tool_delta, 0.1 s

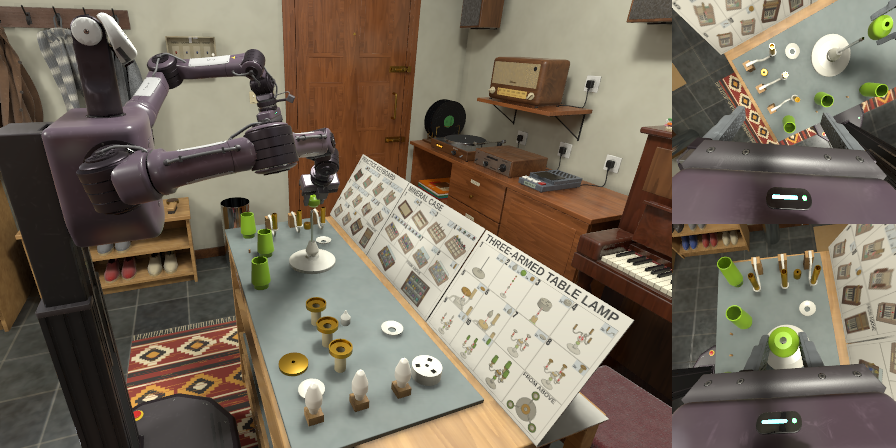R -65 469 1220, -21 79 58, 94 0 34, 41. L -205 343 1447, 20 98 -4, -19 0 -98, 110. Base. Camera 714, 1 41 91, 100 -1 0

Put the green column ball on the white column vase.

R509497511500501500461 L500500500500500500500 B500500500
